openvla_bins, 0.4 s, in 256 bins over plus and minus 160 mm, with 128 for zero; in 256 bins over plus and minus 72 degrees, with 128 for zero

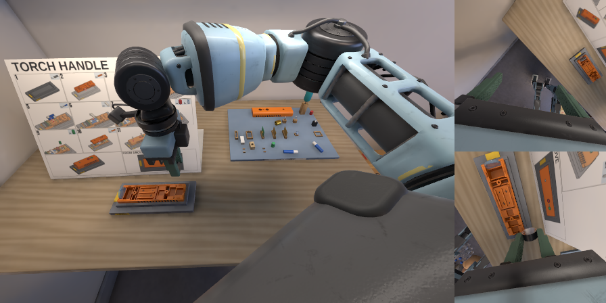R -122 33 403, 1 67 74, -3 -74 67, 29. L -416 83 121, 0 67 74, 83 -42 38, 110. Base. Head -34 48. Camera 411, 0 -67 -74

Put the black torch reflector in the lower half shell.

49 151 112 128 128 128 46 128 128 128 128 128 128 255 128 128 128 128 128
